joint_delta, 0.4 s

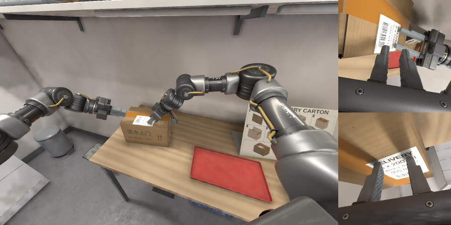R joints 102 29 -106 99 -43 -6 112, 631 -76 181, 40 47 -79, -76 65 0, 35. L joints 86 22 -81 54 -56 47 -57, 670 62 227, -6 -90 -44, -21 -42 88, 17. Torso joints 701. Base. Head -17 38. Camera 132 -25 610, 76 -23 -61, -30 -96 0

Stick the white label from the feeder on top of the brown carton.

R506463511461485515509499 L578542411448465626460566 B500500500
